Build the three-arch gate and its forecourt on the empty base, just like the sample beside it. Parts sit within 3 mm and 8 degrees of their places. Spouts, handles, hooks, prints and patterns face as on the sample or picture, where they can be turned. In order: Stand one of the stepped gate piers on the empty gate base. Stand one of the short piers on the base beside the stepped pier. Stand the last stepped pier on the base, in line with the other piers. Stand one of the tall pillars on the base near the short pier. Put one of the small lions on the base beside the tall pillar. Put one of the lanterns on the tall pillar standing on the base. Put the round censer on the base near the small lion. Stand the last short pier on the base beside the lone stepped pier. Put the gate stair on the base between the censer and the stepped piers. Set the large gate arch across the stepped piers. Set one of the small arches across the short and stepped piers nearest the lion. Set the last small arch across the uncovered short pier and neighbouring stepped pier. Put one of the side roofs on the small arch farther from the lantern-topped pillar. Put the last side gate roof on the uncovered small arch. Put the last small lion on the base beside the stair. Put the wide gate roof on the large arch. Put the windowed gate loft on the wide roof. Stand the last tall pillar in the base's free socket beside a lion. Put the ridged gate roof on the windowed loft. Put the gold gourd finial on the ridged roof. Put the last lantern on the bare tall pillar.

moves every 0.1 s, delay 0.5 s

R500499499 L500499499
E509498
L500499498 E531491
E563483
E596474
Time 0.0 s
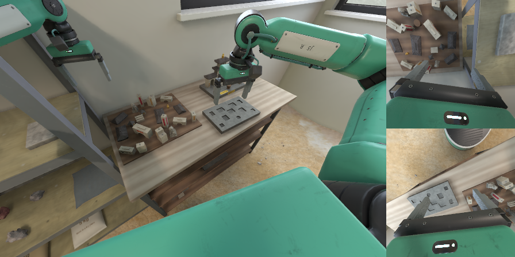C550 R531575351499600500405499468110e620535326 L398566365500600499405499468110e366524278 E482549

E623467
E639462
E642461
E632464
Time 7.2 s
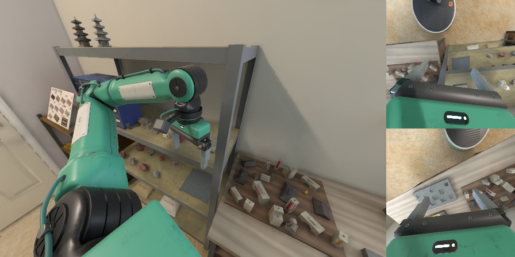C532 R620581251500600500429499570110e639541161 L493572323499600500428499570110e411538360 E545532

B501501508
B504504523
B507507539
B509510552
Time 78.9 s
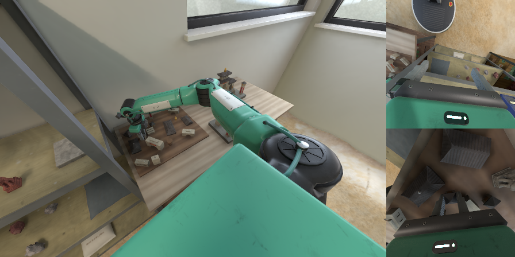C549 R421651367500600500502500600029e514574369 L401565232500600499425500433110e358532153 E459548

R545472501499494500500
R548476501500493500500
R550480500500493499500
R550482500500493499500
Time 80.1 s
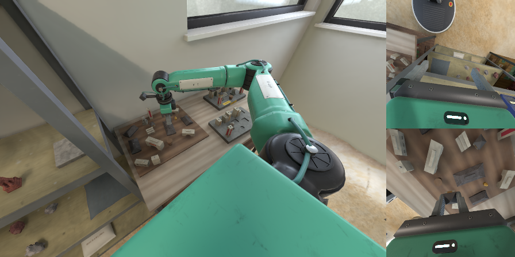C549 R469617369499600500477500597029e567557371 L400565232500600499425500433110e358532153 E459548

R552496500499493499500
R552497500499493499500
R552499500500493500500
R552500499500493500500
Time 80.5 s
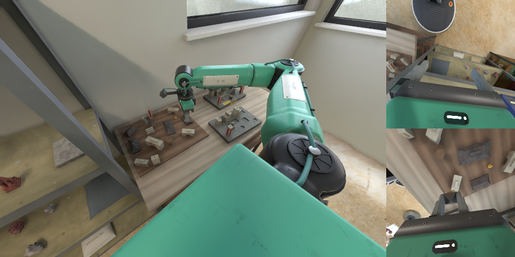C549 R489613369499600500467499595029e583556365 L400565232500600499425499433110e357532154 E459548

R552502499500493499500
R550505500500494499500
R545509500500495500500
R538513500500496500500
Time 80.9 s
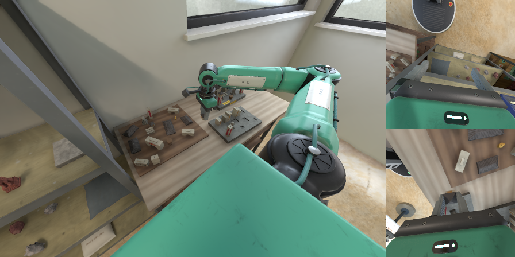C549 R512612370499600500457500590029e605556351 L400565233500600499425499433110e357532154 E459548

R525517500
R512519499
R504515499
R501510499
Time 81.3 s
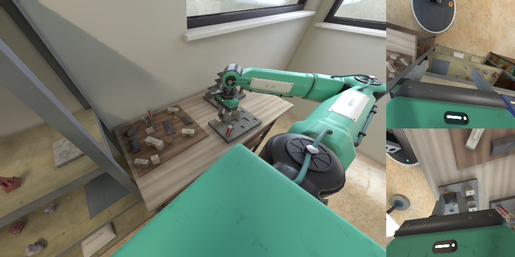C548 R538614370499600500447500585029e624555329 L400565233500600499425499433110e357532154 E459548

hold
R500500499
R500499499
hold
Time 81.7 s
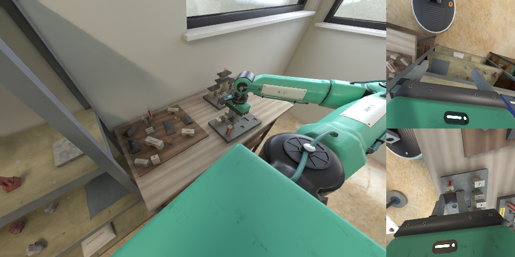C548 R547622371499600500445500584029e627554324 L400565233500600499425499433110e357532154 E459548

hold
hold
R499499498
hold
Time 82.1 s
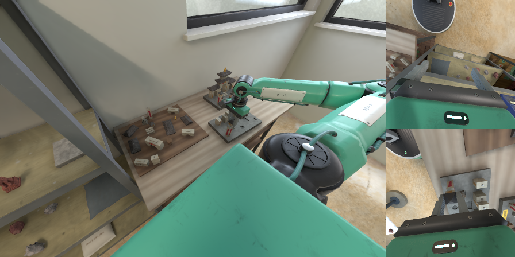C548 R547624371499600500445500584029e627554324 L400565233500600499425499433110e357532154 E459548

hold
hold
hold
hold
hold
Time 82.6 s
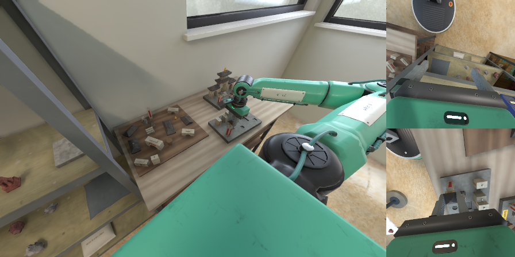C548 R547624370499600500445500584029e627554324 L400565233500600499425499433110e357532154 E459548

R500500499
R500502499
R500504499e499503503
R501505499e499504502
R501505499
R500505499
R500504499
R500503499
hold
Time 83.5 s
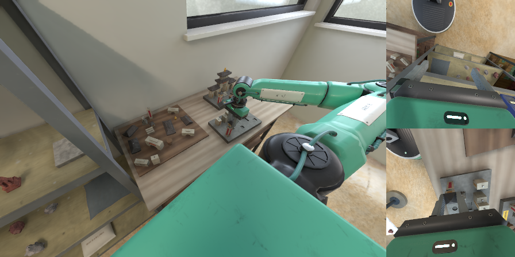C548 R547626371499600500445500584029e627555324 L400565233500600499425499433110e357532154 E459548

R500501499
hold
hold
R500499499
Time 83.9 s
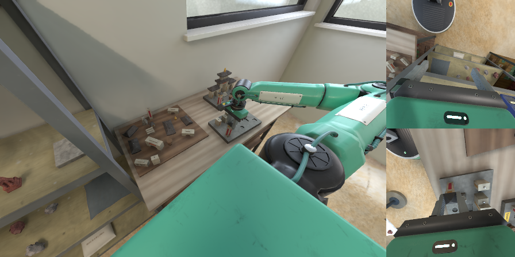C548 R547628370499600500445500584029e627555325 L400565233500600499425499433110e357532154 E459548

hold
hold
hold
R501499499500500500510
R501499499500500500508
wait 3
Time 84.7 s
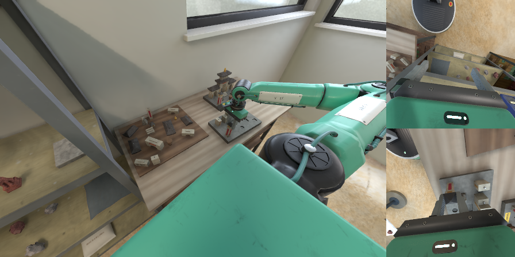C548 R547628370499600500445500584029e627555325 L400565233500600499425499433110e357532154 E459548

hold
R500489499
R498479499
R488475496500499500500
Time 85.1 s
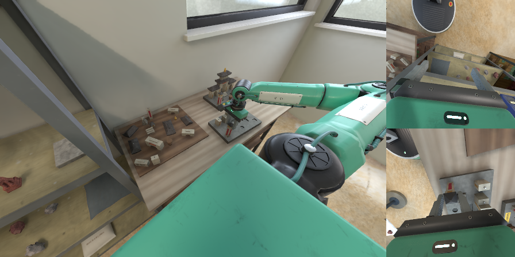C548 R547628370499600500445500584037e627555325 L400565233500600499425499433110e357532154 E459548

R475476494500499499505
R462482493
R452490492500499500500
R448497491
R447501490
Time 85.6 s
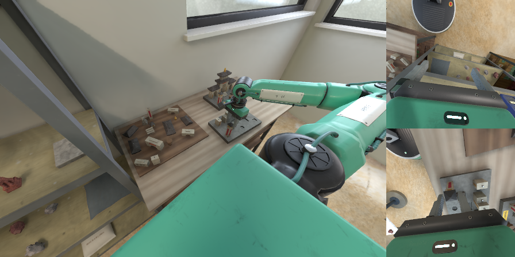C548 R546623370499600500445500584037e626555325 L400565233500600499425499433110e357532154 E459548

R448504490500499500500
R449506491e455502539
R449508491501499501500e452501535
R449510491e449502532
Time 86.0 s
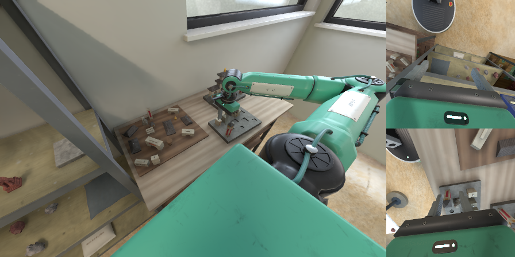C548 R528616367500600500444500583042e615556341 L400565233500600499425499433110e357532154 E459548

R449512490500499501500
R450514491
R451517491500499501500
R453520492
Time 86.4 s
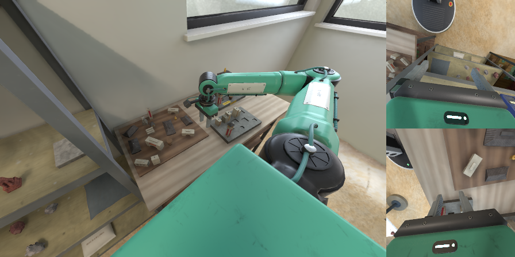C549 R504619363501600500443501582042e595558358 L400565233500600499425499433110e357532154 E459548

R459523492500499500500
R466524494
R478524496
R489523497
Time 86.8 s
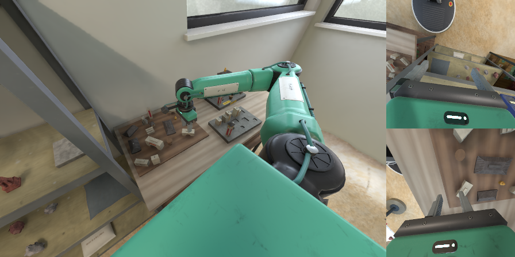C549 R482625359500600500442500581042e571560369 L400565233500600499425499433110e357532154 E459548

R497517498
R500510500
R501504500
hold
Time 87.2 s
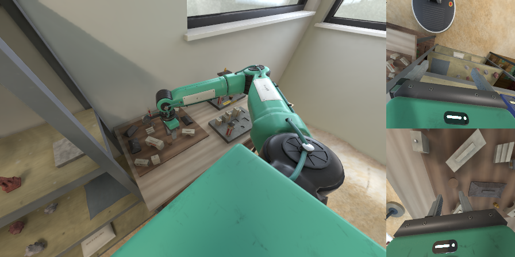C549 R465635356501600499441501581042e555565373 L400565232500600499425499433110e358532154 E459548

hold
hold
hold
hold
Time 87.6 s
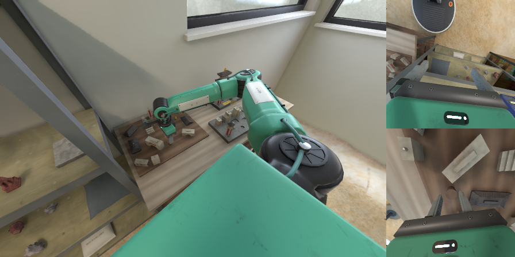C549 R462642356500600500441501581042e553568373 L400565232500600499425499433110e358532154 E459548

hold
R501500500
hold
hold
R501499499
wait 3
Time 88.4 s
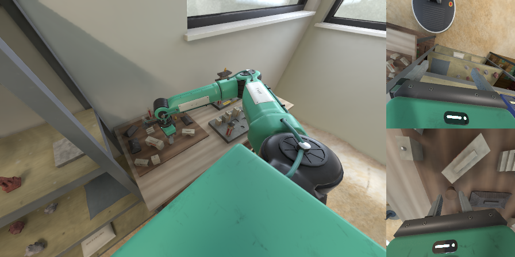C549 R463642356500600500441500581042e553568373 L400565232500600499425499433110e358532154 E459548

hold
R501505500e498499500 Le499496500
R501510500
R501511500
R501509500
R500505500
R501504499
hold
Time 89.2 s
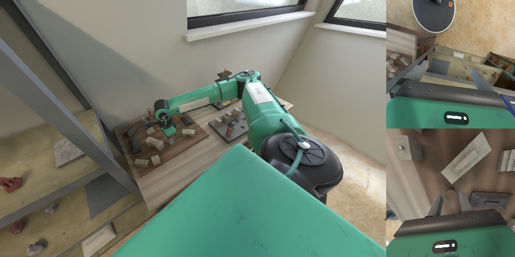C548 R463646356500600500441500581042e553570373 L401566232500600499425500433110e358532153 E459548

hold
R500499499500500500460
R500499500500500500460
R501499500501500500460
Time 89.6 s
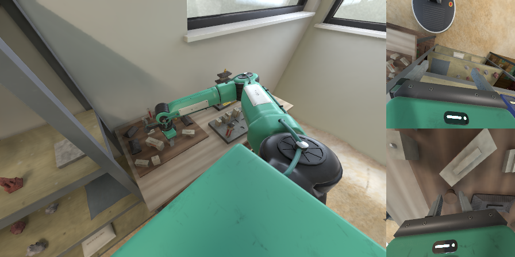C549 R463649356500600500441500581042e552571372 L400566232500600499425499433110e358532153 E459548

hold
R501499499
hold
hold
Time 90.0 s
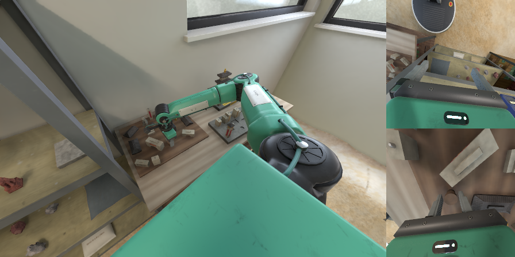C549 R463650356500600500441500581030e552571372 L400566232500600499425499433110e358532153 E459548

R502488500
R506477502
R517470509
R528468517
R537470521
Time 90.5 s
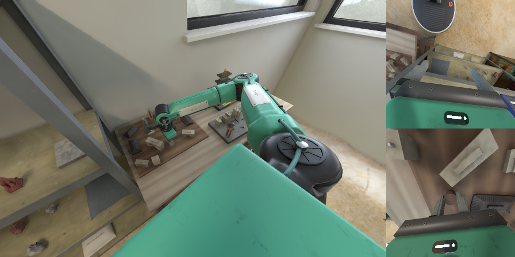C549 R463650356500600500441500581029e552571372 L400566232500600499425499433110e358532153 E459548

R542474522
R544477523500501500500
R545480522
R546482520
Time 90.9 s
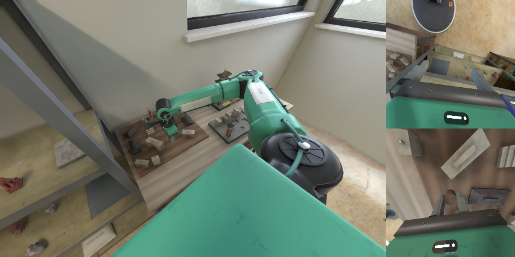C549 R468640359500600501441500581029e561566372 L401566232500600499425500433110e358532153 E459548

R547483519
R549485517500501500500
R550486516
R551488514
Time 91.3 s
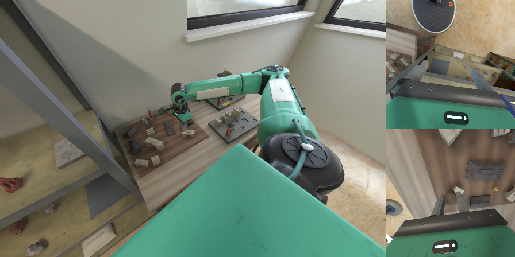C549 R486629370500600500441499581029e581561365 L400566232500600499425499433110e357532153 E459548

R551490513
R552492511500501499500
R553495509
R553498507500501500500
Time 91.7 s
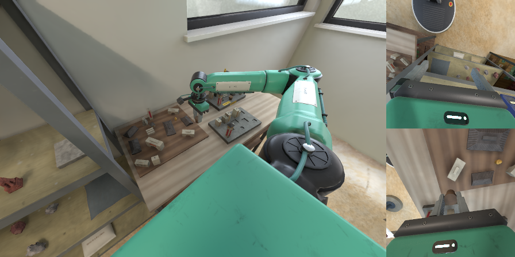C549 R507622378499600500442499582029e600558354 L400566233500600499425499433110e357532153 E459548

R553500505e526500467 Le500499501
R553505503e523502467
R551510501500501500500e520500469
R549518500e517498472
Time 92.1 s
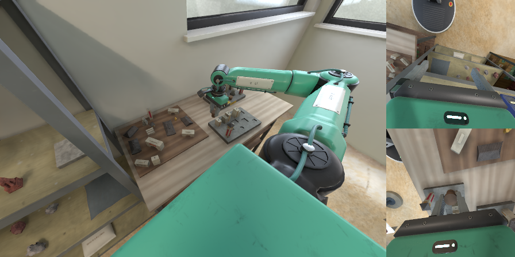C549 R530618384500600500443499582029e615556340 L400566233500600499425499433110e357532153 E459548

R544524499
R534531498
R523534498
R512532499
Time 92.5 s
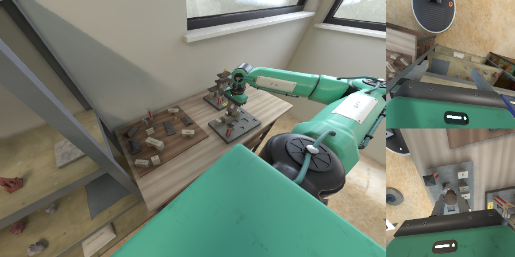C548 R553620387499600500444499583029e626556325 L400566233500600499425499433110e357532154 E459548

R505527498
R501518498e497503506
R500510499e498505504
R500504499e499502502
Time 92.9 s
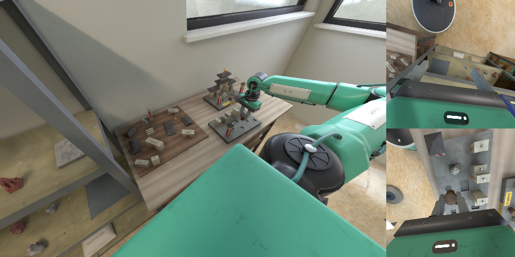C548 R571632387499600500444500583029e630554318 L400566233500600499425499433110e357532154 E459548

hold
hold
hold
hold
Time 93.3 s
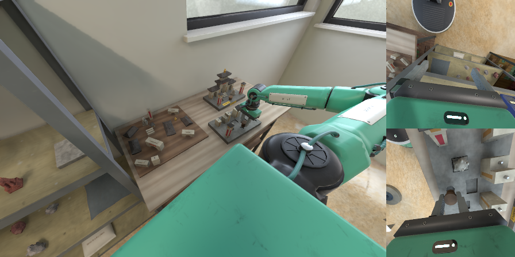C549 R573643387500600500444500583029e629555320 L400566233500600499425499433110e357532154 E459548

hold
R499498499
hold
hold
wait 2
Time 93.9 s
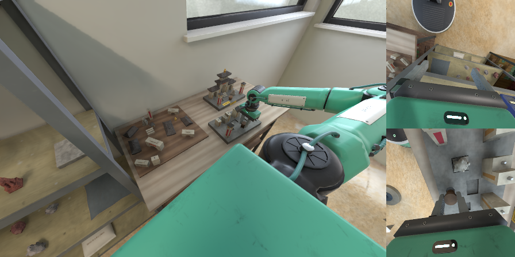C548 R573644387500600500444499583029e629555320 L400566233500600499425499433110e357532154 E459548

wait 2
R500500498500501500500
R500502498
R499504498
R500505498
R500505498
R500504499
R500504499
R500504499
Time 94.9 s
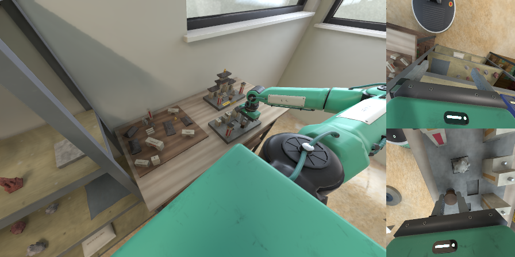C548 R573645387499600500445499583029e629555320 L400566233500600499425499433110e357532154 E459548

R500503499
hold
hold
hold
